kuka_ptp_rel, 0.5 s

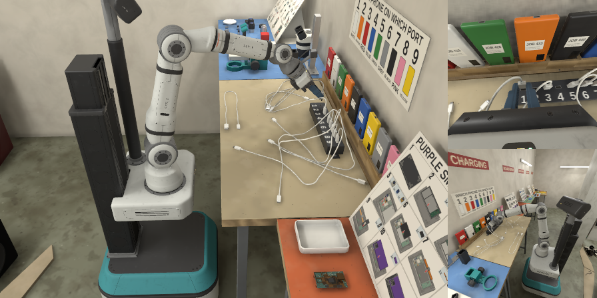R joints -14 7 101 -21 30 28, 652 107 83, 70 -1 -71, 0 -100 1, 15. Torso joints 208. Base. Camera 280 -1175 772, 1 81 -59, 100 -2 -1

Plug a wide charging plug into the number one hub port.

PTP_REL {A1 0.15, A2 0.66, A3 0.90, A4 -0.73, A5 -1.42, A6 1.00}
GRIP(0.0)
